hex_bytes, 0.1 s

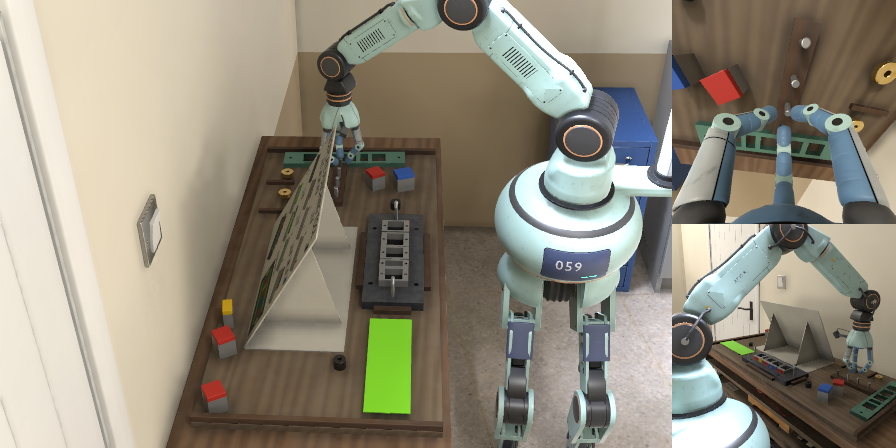R -20 1074 1870, 1 100 0, -92 1 39, 19, tips 0 -18 147, 15 9 147, -15 9 146. Base. Camera 1165, -2 56 83, 100 3 0

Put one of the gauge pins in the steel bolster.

7DE8218347EF8057C4DD7800800800800800800800800800800800800
